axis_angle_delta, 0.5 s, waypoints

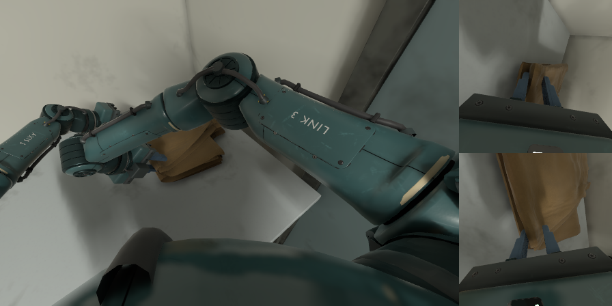R 502 40 877, 39 -50 -77, 20 -77 60, 30. L 705 99 872, 41 -68 -60, 16 -60 79, 28. Base. Head -20 49. Camera 103 -27 1319, 62 -23 -75, -34 -94 0

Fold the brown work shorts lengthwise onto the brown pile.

right position: -0.3 1.2 0.5; rotation: 0.99 0.13 0.11 3.4
left position: -0.4 1.3 0.5; rotation: 0.99 0.06 0.12 1.9
base: 0.0 0.0 0.0
head: 0.0 -0.1
